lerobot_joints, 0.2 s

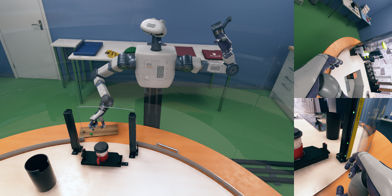R joints -40 46 4 132 -15 -57 110, 387 -387 876, 51 15 -85, 54 -83 17, 27, tips 16 18 107, 16 77 108, 6 44 75, -10 40 66, -21 39 59. L joints -30 78 130 132 112 -115 147, 219 397 1429, 85 -51 -12, -38 -77 51, 96, tips 15 12 123, 21 -106 124, 4 -106 125, -13 -107 122, -28 -104 102. Torso joints 756. Base. Camera 1372 -43 1823, -83 -1 -56, -2 100 2
{"right_j1.pos": -40.2, "right_j2.pos": 45.7, "right_j3.pos": 3.9, "right_j4.pos": 131.9, "right_j5.pos": -15.2, "right_j6.pos": -57.4, "right_j7.pos": 109.7, "right_grip.pos": 28, "right_thumb_x.pos": 16.2, "right_thumb_y.pos": 18.2, "right_thumb_z.pos": 107.4, "right_index_x.pos": 15.9, "right_index_y.pos": 76.7, "right_index_z.pos": 108.4, "right_middle_x.pos": 6.2, "right_middle_y.pos": 43.7, "right_middle_z.pos": 74.6, "right_ring_x.pos": -9.9, "right_ring_y.pos": 39.9, "right_ring_z.pos": 66.2, "right_little_x.pos": -20.9, "right_little_y.pos": 39.3, "right_little_z.pos": 59.4, "left_j1.pos": -30.4, "left_j2.pos": 77.6, "left_j3.pos": 129.8, "left_j4.pos": 131.6, "left_j5.pos": 111.7, "left_j6.pos": -115.4, "left_j7.pos": 146.6, "left_grip.pos": 100, "left_thumb_x.pos": 15.0, "left_thumb_y.pos": 12.0, "left_thumb_z.pos": 123.1, "left_index_x.pos": 21.1, "left_index_y.pos": -105.6, "left_index_z.pos": 124.2, "left_middle_x.pos": 4.0, "left_middle_y.pos": -106.2, "left_middle_z.pos": 125.3, "left_ring_x.pos": -12.5, "left_ring_y.pos": -106.9, "left_ring_z.pos": 121.5, "left_little_x.pos": -28.1, "left_little_y.pos": -104.4, "left_little_z.pos": 102.2, "t1.pos": 755.9, "forward.pos": 0.0, "left.pos": 0.0, "turn_left.pos": 0.0}

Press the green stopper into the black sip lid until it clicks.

{"right_j1.pos": -46.7, "right_j2.pos": 54.4, "right_j3.pos": 9.2, "right_j4.pos": 130.3, "right_j5.pos": -4.4, "right_j6.pos": -57.1, "right_j7.pos": 106.5, "right_grip.pos": 18, "right_thumb_x.pos": 16.9, "right_thumb_y.pos": 24.6, "right_thumb_z.pos": 106.1, "right_index_x.pos": 17.3, "right_index_y.pos": 69.6, "right_index_z.pos": 107.4, "right_middle_x.pos": 6.1, "right_middle_y.pos": 43.6, "right_middle_z.pos": 74.7, "right_ring_x.pos": -10.0, "right_ring_y.pos": 39.9, "right_ring_z.pos": 66.1, "right_little_x.pos": -20.6, "right_little_y.pos": 39.3, "right_little_z.pos": 59.2, "left_j1.pos": -30.5, "left_j2.pos": 77.5, "left_j3.pos": 129.7, "left_j4.pos": 131.7, "left_j5.pos": 111.7, "left_j6.pos": -115.3, "left_j7.pos": 146.6, "left_grip.pos": 100, "left_thumb_x.pos": 15.0, "left_thumb_y.pos": 12.0, "left_thumb_z.pos": 123.1, "left_index_x.pos": 21.1, "left_index_y.pos": -105.6, "left_index_z.pos": 124.2, "left_middle_x.pos": 4.0, "left_middle_y.pos": -106.2, "left_middle_z.pos": 125.3, "left_ring_x.pos": -12.6, "left_ring_y.pos": -106.9, "left_ring_z.pos": 121.5, "left_little_x.pos": -28.2, "left_little_y.pos": -104.4, "left_little_z.pos": 102.2, "t1.pos": 756.4, "forward.pos": 0.0, "left.pos": 0.2, "turn_left.pos": 0.0}
